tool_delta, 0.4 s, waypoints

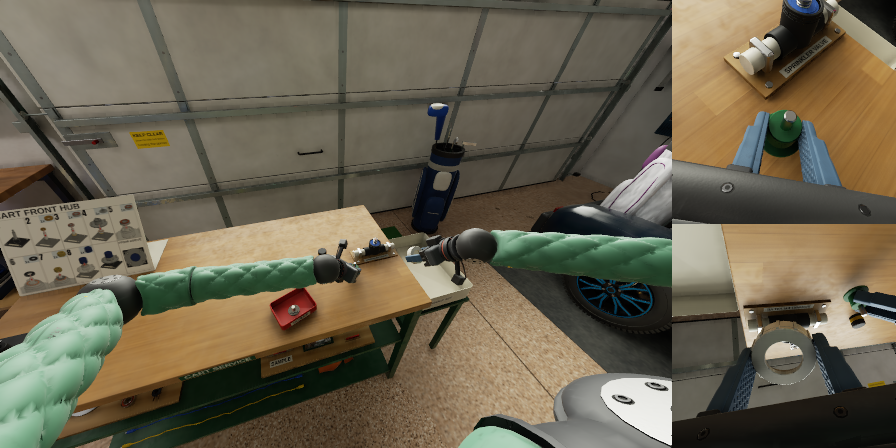R 266 543 521, -40 73 56, -83 -3 -56, 55. L 66 651 554, 47 67 58, 77 0 -63, 30. Head -14 38. Camera 699, 0 62 78, 100 0 0

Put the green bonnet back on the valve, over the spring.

R500499501500500500490 L614498529498485502493 E500500
